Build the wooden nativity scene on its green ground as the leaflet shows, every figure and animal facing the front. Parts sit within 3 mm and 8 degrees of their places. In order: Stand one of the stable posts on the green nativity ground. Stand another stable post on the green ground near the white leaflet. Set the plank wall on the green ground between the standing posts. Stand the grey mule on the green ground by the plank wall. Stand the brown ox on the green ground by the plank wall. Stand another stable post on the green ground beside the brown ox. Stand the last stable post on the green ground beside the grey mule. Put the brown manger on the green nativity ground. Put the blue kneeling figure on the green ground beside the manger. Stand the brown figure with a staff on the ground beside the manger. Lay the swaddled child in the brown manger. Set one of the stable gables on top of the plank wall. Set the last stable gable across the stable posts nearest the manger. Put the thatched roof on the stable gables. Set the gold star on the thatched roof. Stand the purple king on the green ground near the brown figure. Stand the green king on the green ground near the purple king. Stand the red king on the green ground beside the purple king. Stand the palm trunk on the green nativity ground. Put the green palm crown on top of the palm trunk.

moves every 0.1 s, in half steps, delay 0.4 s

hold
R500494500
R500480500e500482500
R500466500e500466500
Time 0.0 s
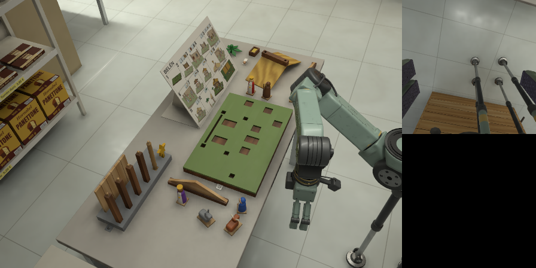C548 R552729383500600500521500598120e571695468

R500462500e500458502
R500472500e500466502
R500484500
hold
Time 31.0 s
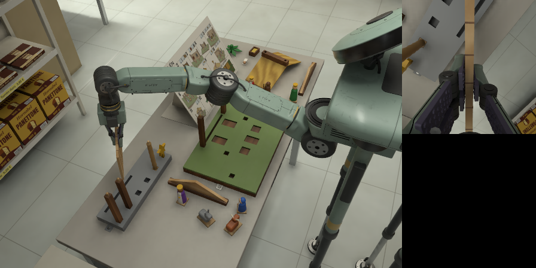C548 R413733459491599493403490476007e503698478

R552496562512434496500
R560500556510434494500
R568504552510434492500
R576508547508434492500
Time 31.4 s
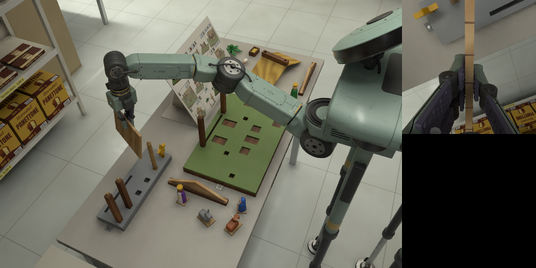C548 R420730475493600499427494432007e510696490

R582512543508432490500
R586516541506432488500
R589518539505432486500
R593520537503432486500
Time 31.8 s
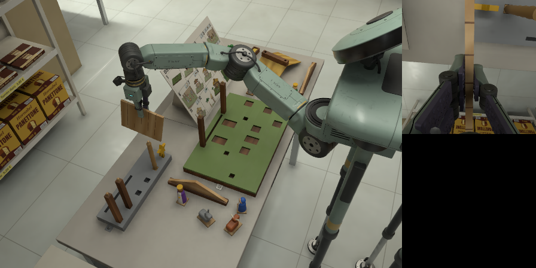C548 R433730487495600504469503405007e520694504

R591522535503434486500
R591524537503432484500
R591524537501432484500
R589524537501434484500e575512533
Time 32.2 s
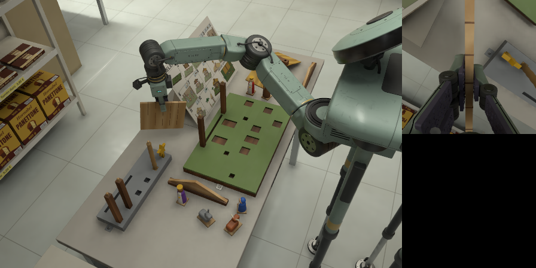C548 R451733496500600509520509402007e535695517

R587524533501438484500e577500525
R575520521499450486500e565498518
R560512508500468490500
R552506494500484494500
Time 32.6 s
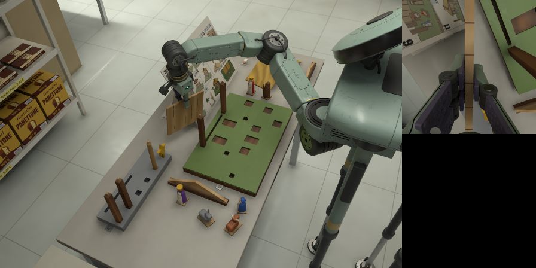C548 R471738504504599513565507425007e551698527

R545500484
R530500487
R510500494
hold
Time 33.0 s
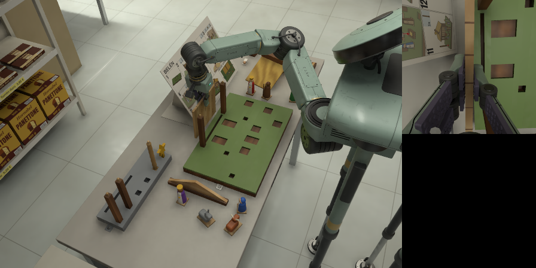C548 R487743509508598516589500454007e565698532

hold
R498506502496498502500
R500512506494498504500
R500514504
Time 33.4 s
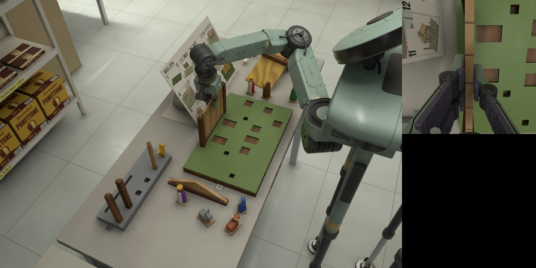C548 R494743507509598516590499455007e570698532

R500514502
R500510502
hold
R500504498502500500500
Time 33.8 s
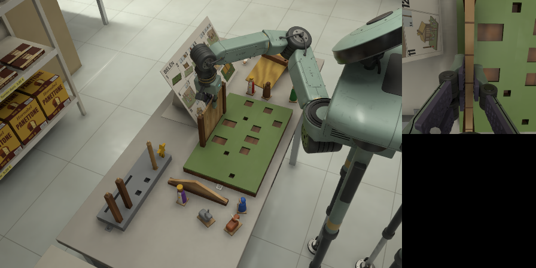C548 R494744507507599513590499456007e571700533

R498508494504500498500
R498512494504500498500
R498514496
R498516498
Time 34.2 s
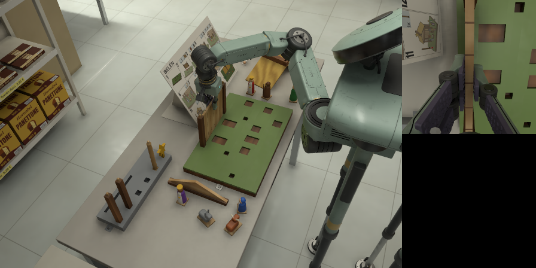C548 R494747508507599513590499456007e572701534

R500516500
R500510500
R500504500
hold
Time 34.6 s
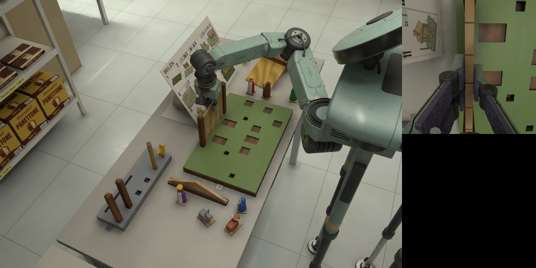C548 R494749507508598516590499456007e570701534

hold
R500504500500500500510
R500504500500500500505
hold
R500500500
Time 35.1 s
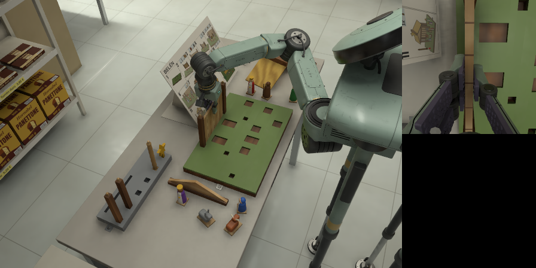C548 R493751507508598516590500456007e570702534

hold
hold
hold
R500476500
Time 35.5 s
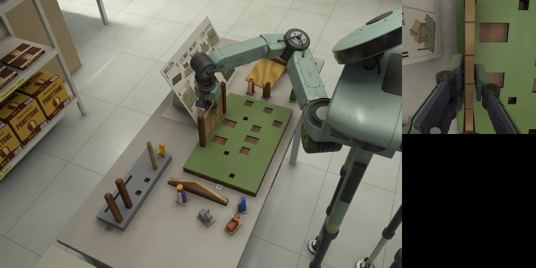C548 R493752507508598516590499456012e570703534

R500452500
R500442498
R502446494500498500500
R505460478500492500500
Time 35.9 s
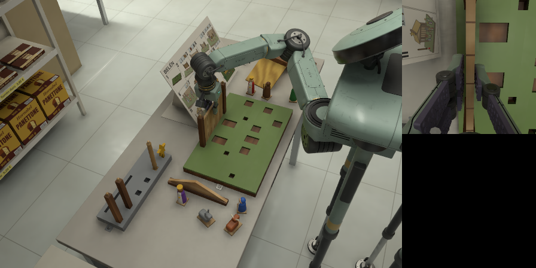C548 R493751507508598516590499456012e570702534

R510476454498484500538
R513490421498474500500
R514500395498466502500
R510510380500460502500
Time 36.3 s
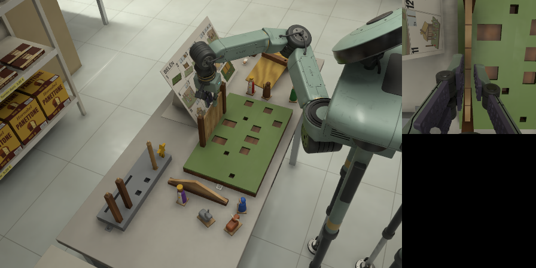C548 R494739506508598516590500457012e570697532

R504516378500458502500
R496522378500460502500
R489528374500460502500
R488528378500460500500
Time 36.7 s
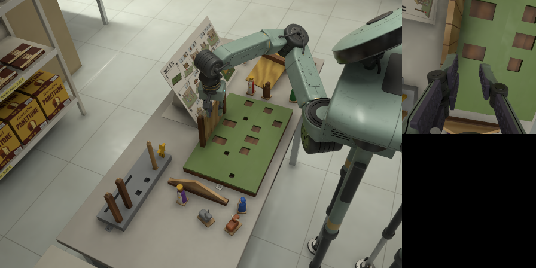C548 R496738487503599516597501477031e567695531

R488530376502458502500
R486530378502460502500
R486530376502460502500
R484528381502460502500e395522422
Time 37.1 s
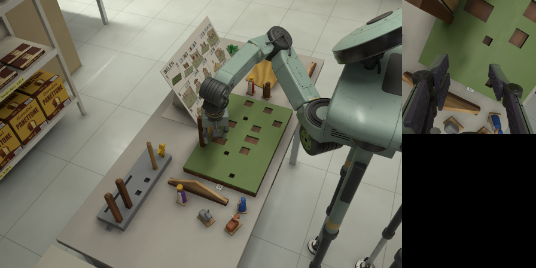C548 R496742464497598518600502503050e551693525

R484528377504458502500e393534414
R484530379504460502500e406524401
R486528386506464502500
R489522406504470502500
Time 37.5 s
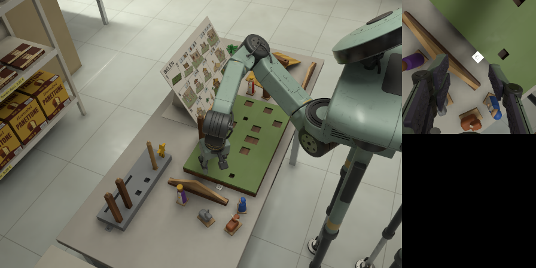C548 R493748438491598519594502533050e530691511

R492516432502476502500
R495508466500488502500
hold
R498500500
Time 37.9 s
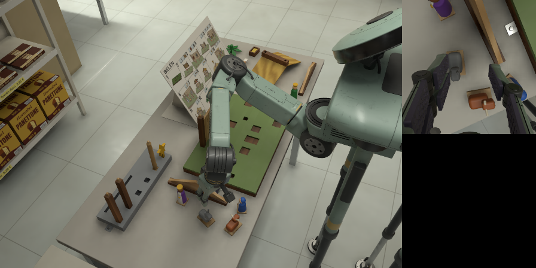C548 R489755409485597520579500562050e510695490

hold
R498504502
R494526506
R488550512
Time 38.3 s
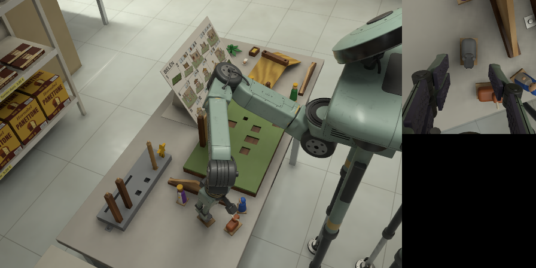C548 R489756403482597519574500568050e505696481

R485564515
R483564517
R487556514500498500500
R492542508
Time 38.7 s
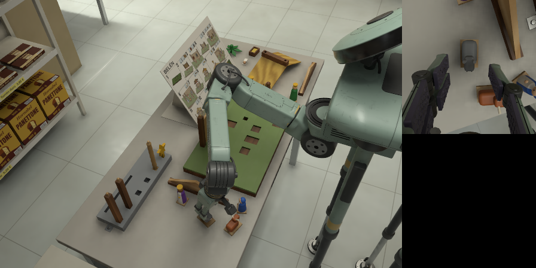C548 R488760404482597519574500568050e505697482

R496534504
R500528500
hold
R500506500
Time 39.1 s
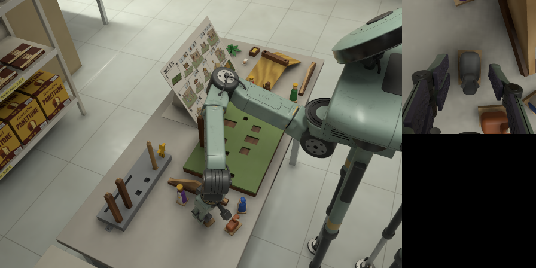C548 R484773407482597519573500568050e504703485

R500500500
R500500500500500500460
R500498500500500500460
R500500500500500500460
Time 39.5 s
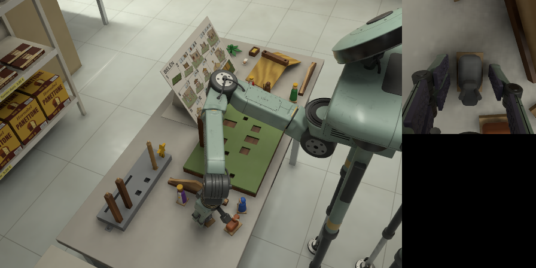C548 R484778407482597519573500568050e503706485

R500500500500500500460
R500500500500500500461
hold
hold
hold
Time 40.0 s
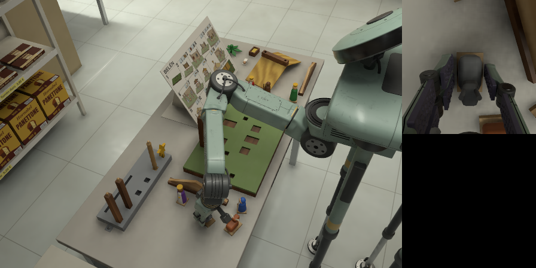C548 R484778407482597519573500568034e503706485

hold
hold
hold
hold
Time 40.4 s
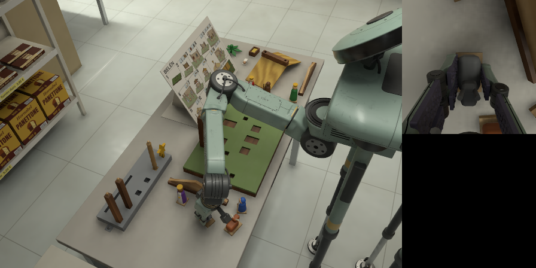C548 R484778407482597519573500568027e503706485

R500478502
R502456506
R511440520500498500500
R517438537500496500500
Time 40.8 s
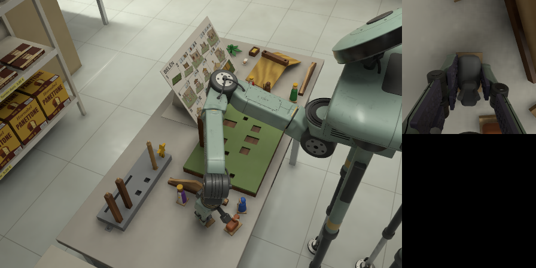C548 R484778407482597519573500568027e503706485

R526440563500494498500
R533446585500490498500e561490584
R534460601502488498500e574502597
R530478607502490498500e582516599
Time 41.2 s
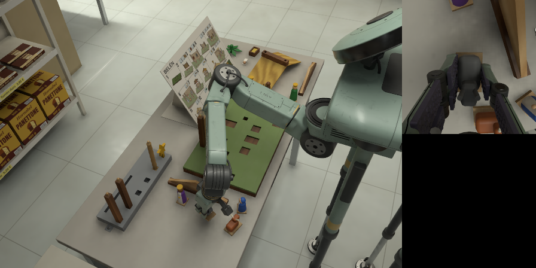C548 R486768410482597518572501569027e506702487

R526492613502490498500
R524500613500490498500
R522506615500488498500
R520510617500488500500e633518573
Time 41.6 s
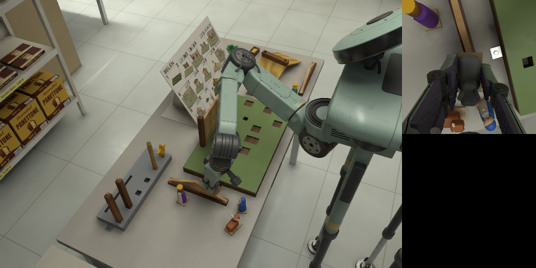C548 R492758429481597517567500574027e518699505

R520514617502490500500e640514563
R522514613502490500500
R522516613500490500500
R522516613502490500500
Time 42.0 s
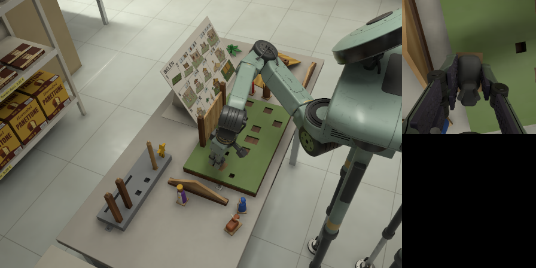C548 R497758453480597514560501580027e540707525

R522518615502488500500
R524518613502488500500
R524520611502490500500
R522518601502490502500
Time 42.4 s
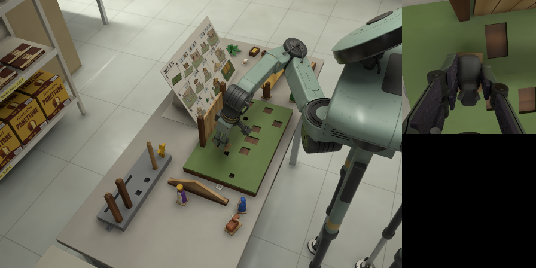C548 R502761478479597513554501584027e570714537

R517516581502492502500
R512512562502494500500
R505506532
hold
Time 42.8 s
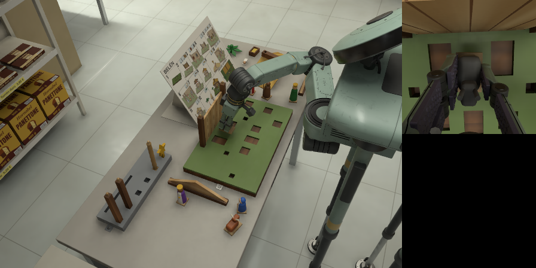C548 R507765502478597511547501588027e595726538

hold
hold
hold
R500508500500500502500
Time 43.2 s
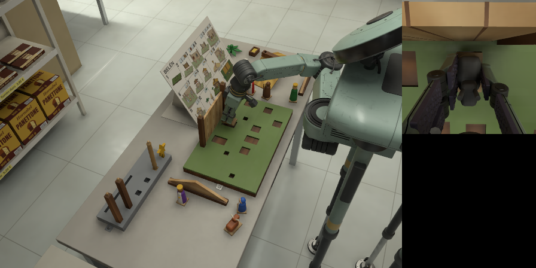C548 R510767513477597511544500590027e606731536

R500514500
R500518500
R500518500
R500516500
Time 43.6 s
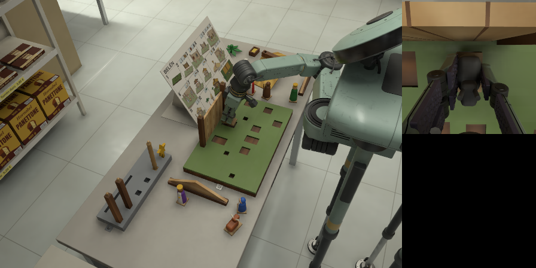C548 R510767513477597512544500590027e606731536

R500512500
R500506500
R500502498
hold
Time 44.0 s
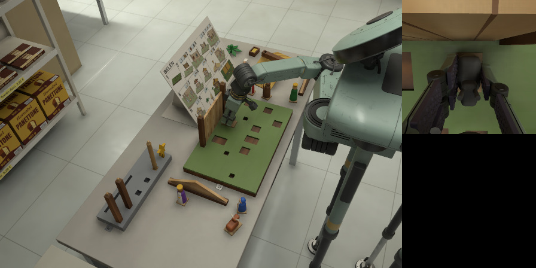C548 R510771513476596511544500590027e607733536

hold
R500502500500500500515
hold
hold
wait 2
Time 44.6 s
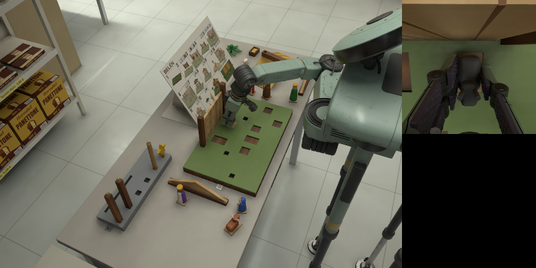C548 R510772513476596512544500590027e607734536

hold
hold
hold
R504478498
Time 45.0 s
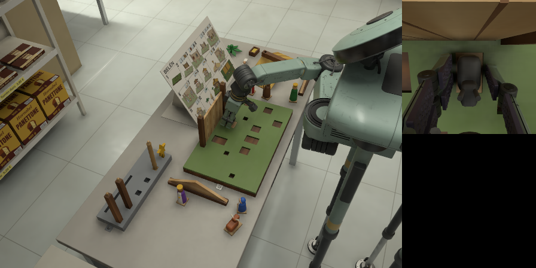C548 R510772513476596512544500590042e607734536

R506454496
R508436490500498500500
R507432482500494498500
R507432468500488496500
R508434452502482496500e482438499
R505442430502476494500e478422497
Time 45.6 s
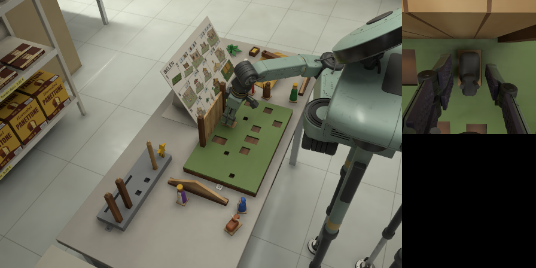C548 R511766512476596512544500590042e607732536

R503454410502470494508e458432498
R500468394502464492500
R498482384500462492500
R496494378500460492500
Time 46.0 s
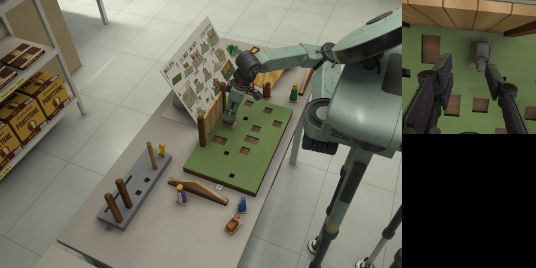C548 R512751504477597510534498594042e604721536

R494504378500460494500
R494510380498462494500
R494514380498462494500e389464476
R494516380498462496500
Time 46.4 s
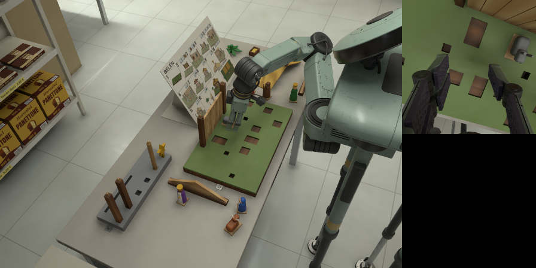C548 R512745480480598506508496600050e591708536

R494518378498462496500
R494520380496462496500e364502451
R494524380496460498500e362516441
R494526380496460498500e373510429
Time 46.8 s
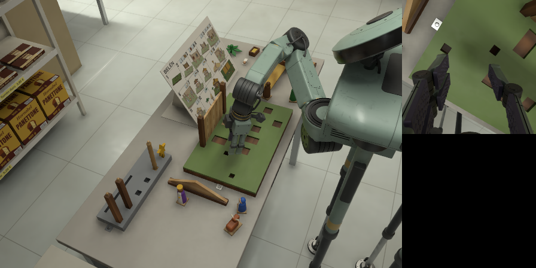C548 R511747455484599501480495598050e568700533

R494528382498462498500
R494528384496464498500
R494528392496466498500e399536416
R495524414496472500500e417546429
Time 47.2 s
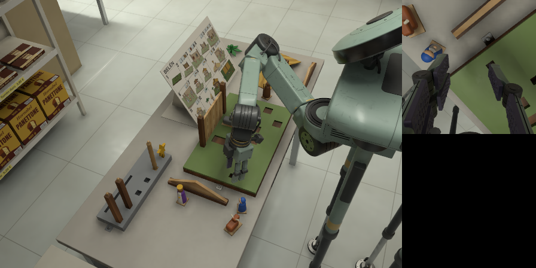C548 R510751429487599496453497588050e540698522

R496520434496478500500
R499510466498488502500
R500504488
R500502500498500500500
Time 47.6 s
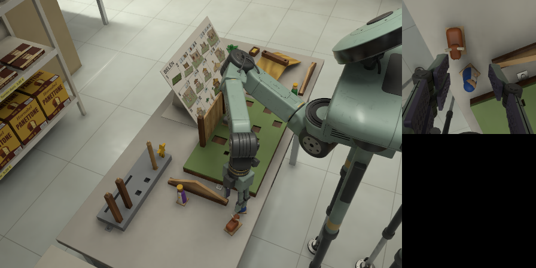C548 R509756408490599492434499575050e517700503

hold
R498498500
R498496500
hold
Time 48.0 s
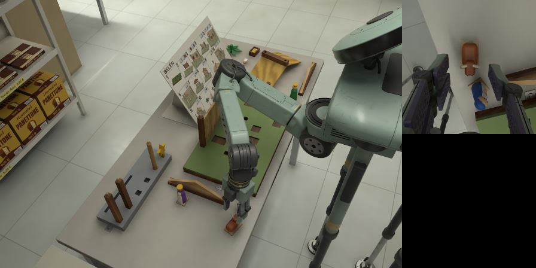C548 R508759399490599490427499568050e510703495

R500524502
R500554502
R498564500500498500500
R500558500
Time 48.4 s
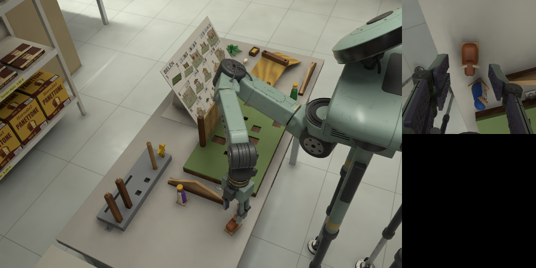C548 R508759399490599489427500568050e510703496

R500546500
R500536500
R500528500
R500524500
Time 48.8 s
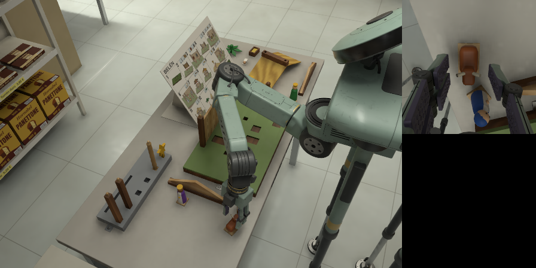C548 R508769400491599490426500567050e509707496

R502514500
R500504500
R500500500
R500500500500500500460
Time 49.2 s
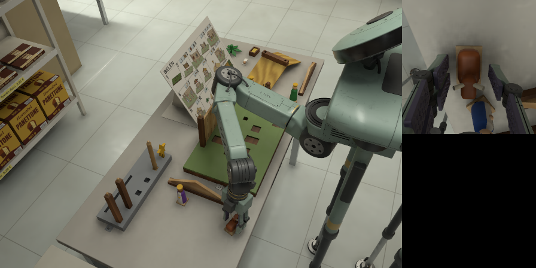C548 R508777400491599490426500567050e508711496

R500500500500500500460
R500500500500500500460
R500500500500500500460
R500500500500500500462
hold
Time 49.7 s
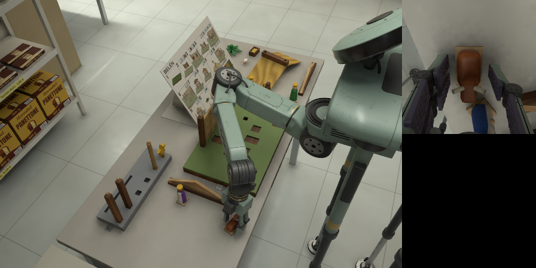C548 R508778400490599489426500567050e507712496

hold
hold
hold
hold
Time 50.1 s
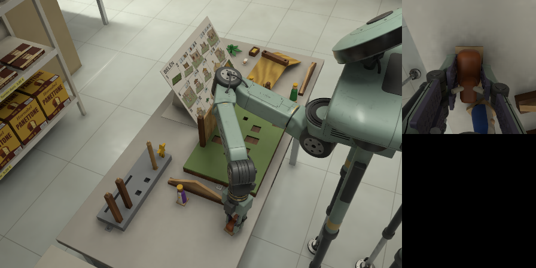C548 R508778400490599489426500567028e507712496

hold
hold
R498480502500502500500
R496460506500504500500
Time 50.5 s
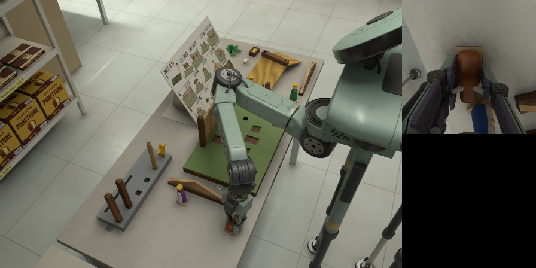C548 R508778400490599489426500567027e507712496

R483450523500512500500
R470448545500524500500
R465450573500538498500
R467456597500548498500
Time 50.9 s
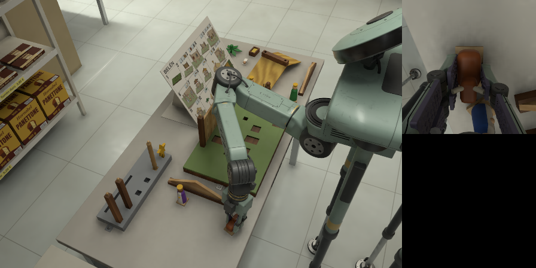C548 R508777400490599489426500568027e508711496

R480468613502550498500
R492480620502550500500
R501490626502550500500
R504500624502548498500
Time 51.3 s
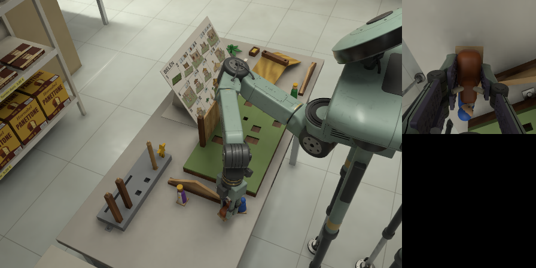C548 R503766409489599491439501579027e515706505

R501508626502548498500
R498514624502548500500
R500516622502548500500
R500518622502546500500
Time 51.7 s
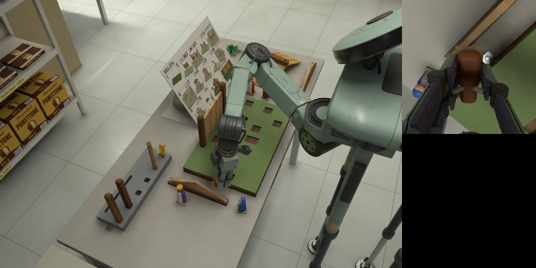C548 R500761431487599495468501595027e536706523

R498518622502546502500
R498518614502544502500
R497516594502536500500
R497514570502526500500
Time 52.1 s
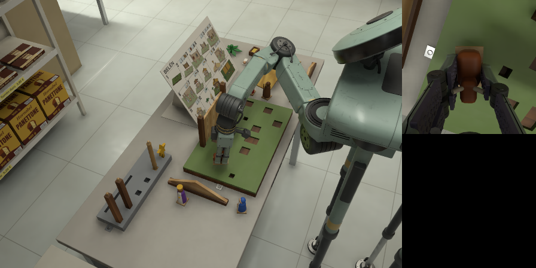C548 R500763461487599500508501600027e561710534

R497508538502514502500
hold
hold
hold
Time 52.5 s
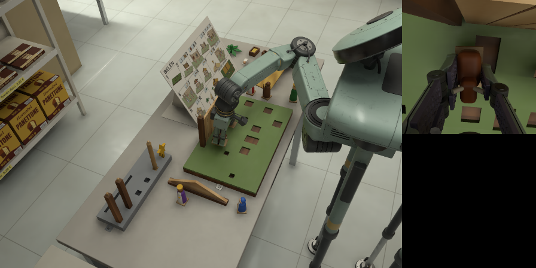C548 R500767485487599504538501592027e579714538

hold
hold
R500508500498500500500
R500516500
